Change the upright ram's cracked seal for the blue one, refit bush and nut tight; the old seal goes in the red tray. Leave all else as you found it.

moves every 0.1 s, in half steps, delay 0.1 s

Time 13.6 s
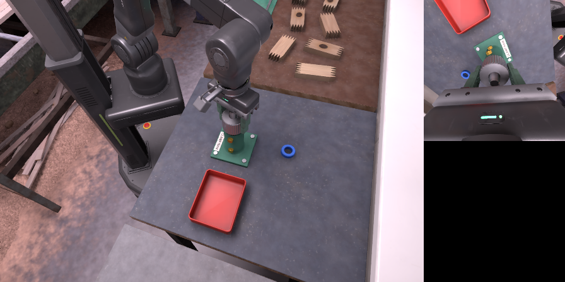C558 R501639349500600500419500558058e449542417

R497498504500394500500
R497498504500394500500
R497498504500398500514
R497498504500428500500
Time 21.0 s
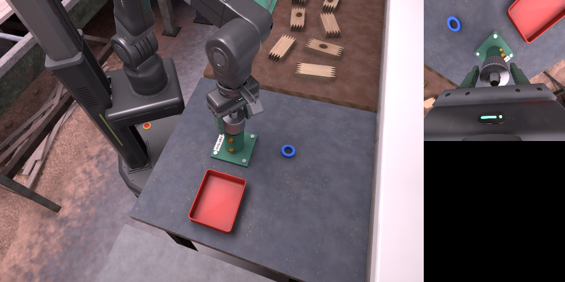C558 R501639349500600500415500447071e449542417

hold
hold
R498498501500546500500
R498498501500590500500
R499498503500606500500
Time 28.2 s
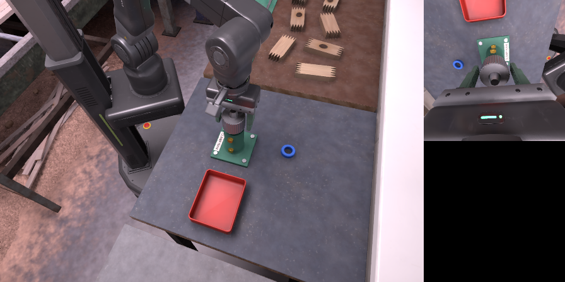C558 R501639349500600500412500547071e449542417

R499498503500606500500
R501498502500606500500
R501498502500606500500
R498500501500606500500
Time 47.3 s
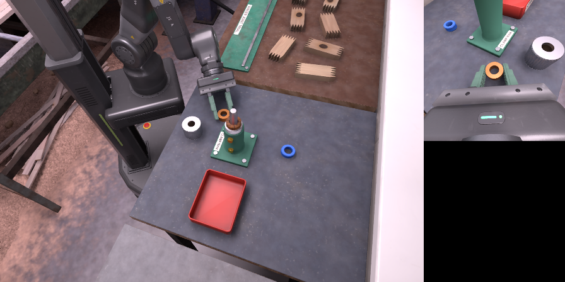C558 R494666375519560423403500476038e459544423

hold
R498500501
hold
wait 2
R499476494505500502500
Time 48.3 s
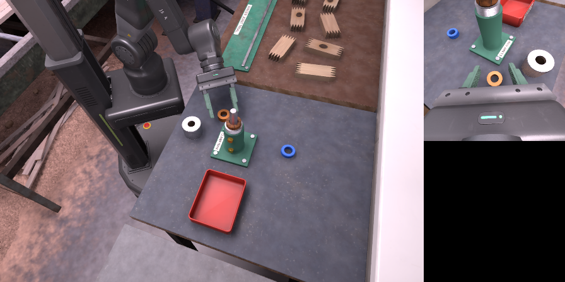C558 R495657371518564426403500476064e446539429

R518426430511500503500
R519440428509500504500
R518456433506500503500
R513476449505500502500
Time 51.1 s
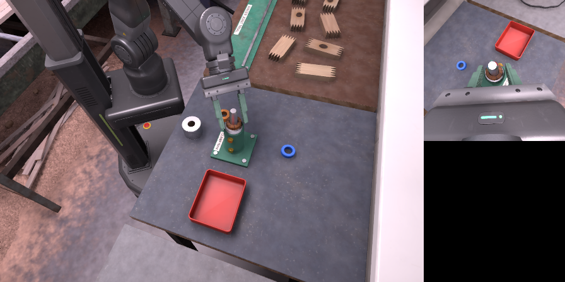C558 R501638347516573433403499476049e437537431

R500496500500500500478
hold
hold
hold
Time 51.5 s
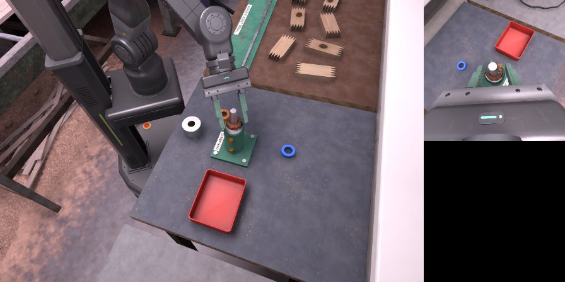C558 R501637347516573433403499476049e437537431

hold
hold
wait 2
R497488502
R497476502
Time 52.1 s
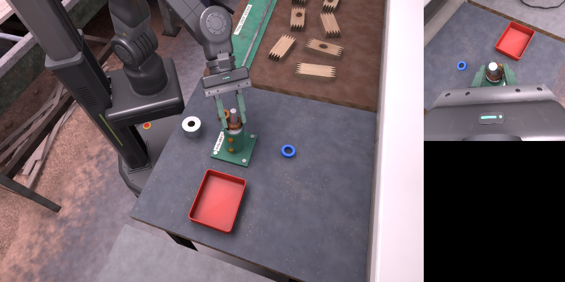C558 R501637347516573433403499476038e437537431

R498456501
R497440504
R497428504
R497420502
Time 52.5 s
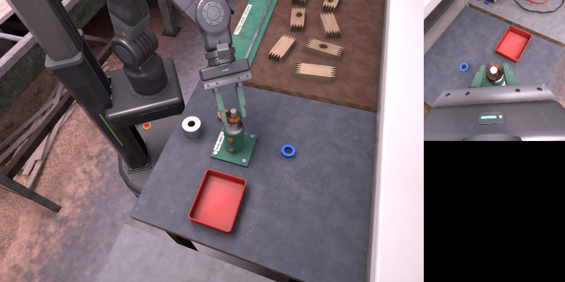C558 R501629347516573434403499476038e434536434

R491442480499502498500
R483478452499504498500
R480528427500506500500
R479548418498506501500
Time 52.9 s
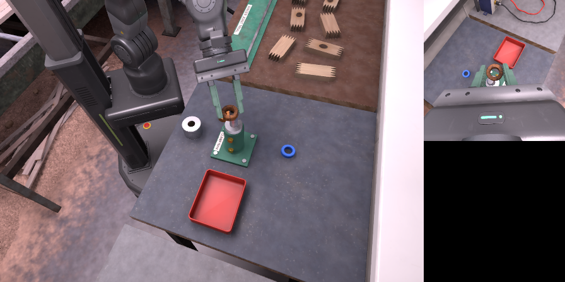C558 R499621340515573433403500478037e430536435

R479554420497506499500
R479556425499506498500
R478562428500506500500
R479564429498506501500
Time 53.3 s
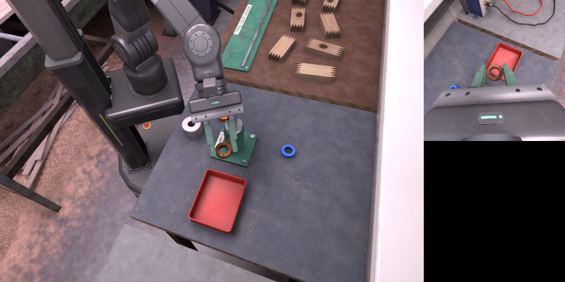C558 R494633322512573432402500482037e440539423

R480564431497506499500
R479562434499506498500
R481556442
R484548451500504500500
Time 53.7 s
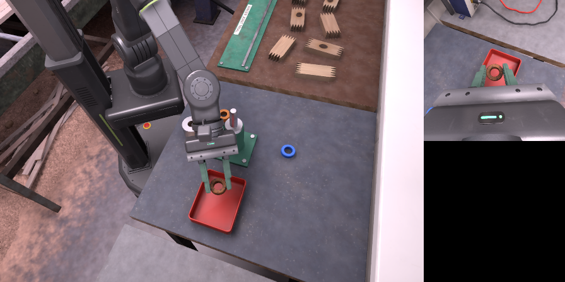C558 R489649305509572432401500487037e448546403

R489534467
R494520481
R497510490
R498504497
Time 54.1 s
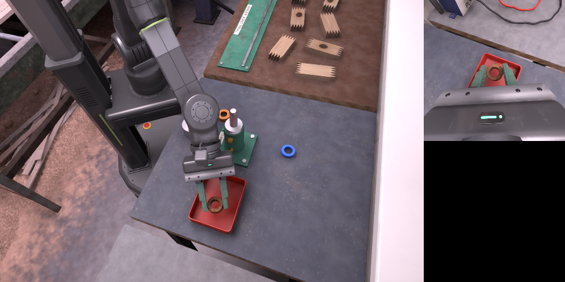C558 R487655300508572432401500488037e450549397

hold
hold
R498516501498502501500
R501534502
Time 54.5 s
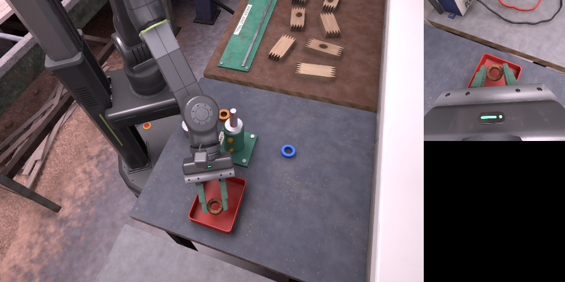C558 R487656299508572431401500489037e450550395

R501542502
R501536502499500498500
R499526503
R499512503
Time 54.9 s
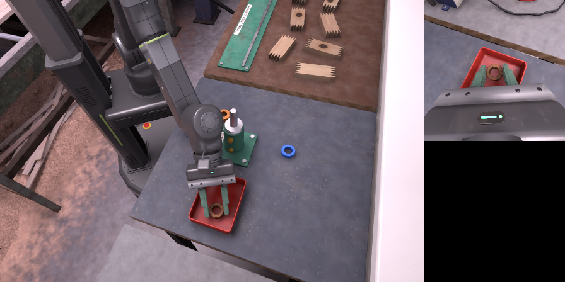C558 R487664299507572431401500489037e451553390

R501504502
hold
hold
R501500502
hold
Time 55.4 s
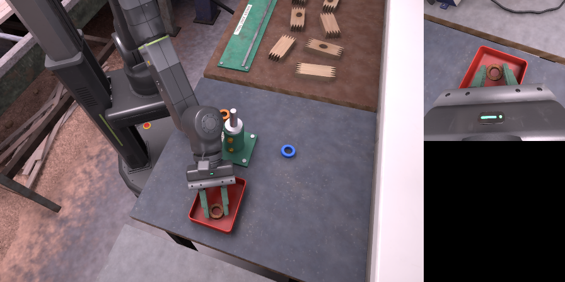C558 R487665299508572431401500489037e451554389

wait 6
R499498503500500500511
hold
hold
hold
hold
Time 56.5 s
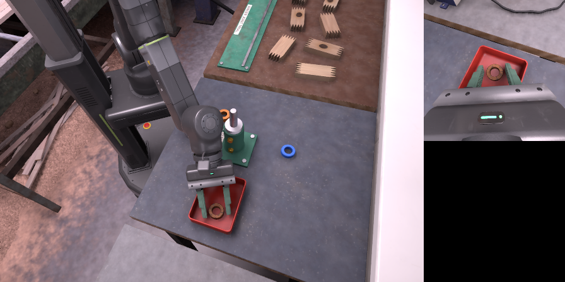C558 R487665299508572431401500489048e451554389

hold
R503474501498498501500
R505446502497498499516
R515422506495498498500
R528412510495496498500
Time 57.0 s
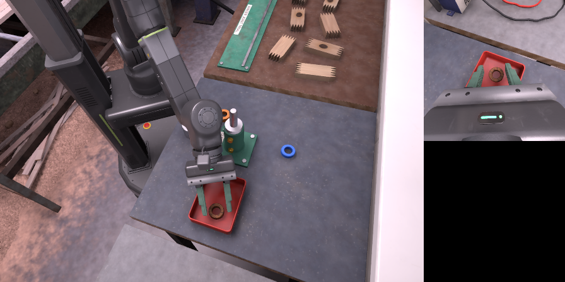C558 R488657299509571430401500488048e450551393

R547416515496496500500
R565426521496496500500
R578446530495496498500
R587466536495496498500
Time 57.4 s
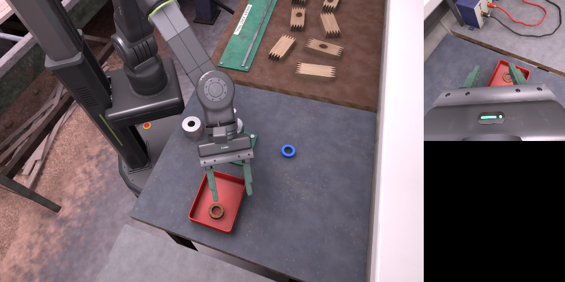C558 R500640303512568427401501485064e451546404

R590486539493496499500
R591502543493496499500
R586516548495496498500
R582526553495496498500
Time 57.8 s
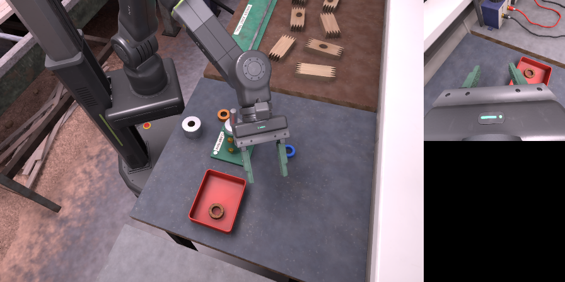C558 R520638312514564425402500482064e458548408

R573536558495496498500
R565544563495494498500
R549552567495494498500
R534554570495496498500
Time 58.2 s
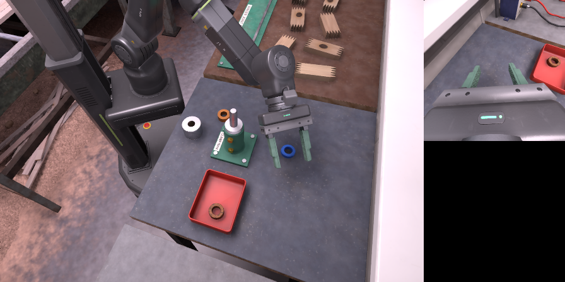C558 R536647324517561423402500479064e468552409

R517552568496496497500
R504546560497496499500
R494532542497498499500
R492518527
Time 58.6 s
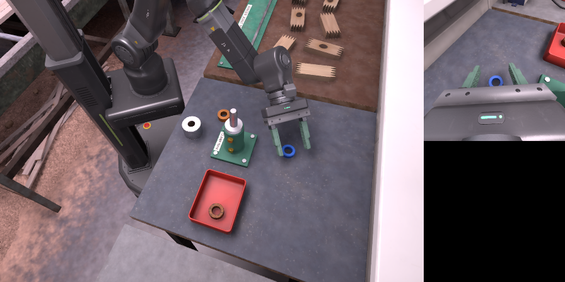C558 R539658338519558421403500476064e475555411

R492508514
R495504507
hold
hold
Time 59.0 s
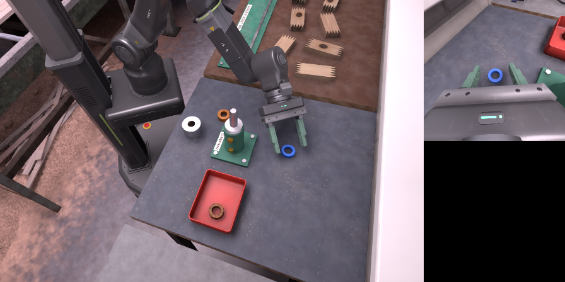C558 R538660341519558421403500476064e476555412

hold
R497514504500498500496
R497530506
R497528504
R497514504
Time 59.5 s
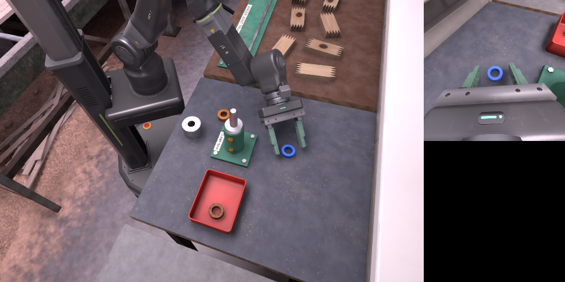C558 R538664341520558421403500475063e478557410

hold
hold
R498498501500500500467
hold
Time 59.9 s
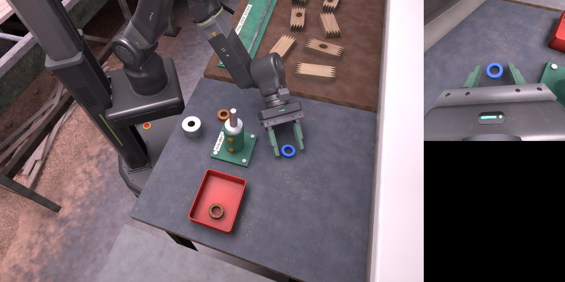C558 R538666342520558421403500475060e479558410

hold
hold
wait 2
R492474502
R483446503
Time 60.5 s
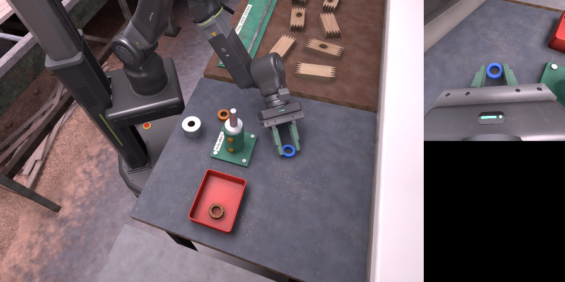C558 R538666341520558421403500475038e479558410

R472424507
R461412508
R452406508
R448408509498502501500
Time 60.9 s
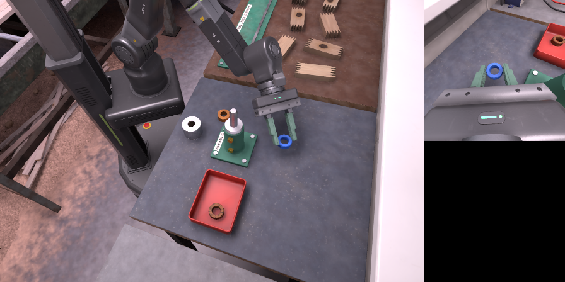C558 R533651342520558421403500475038e467549416

R444412511
R441416512
R433420512
R429428512
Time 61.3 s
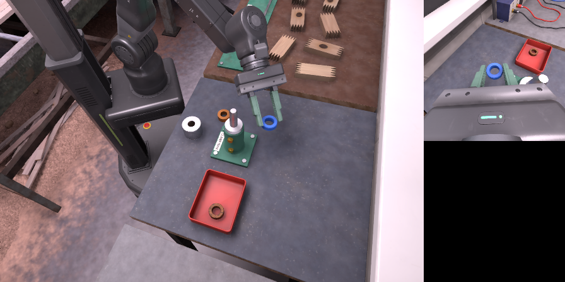C558 R521631344520558421403500476038e449540426

R427446513
R432468513500502500500
R450490509
R469506506
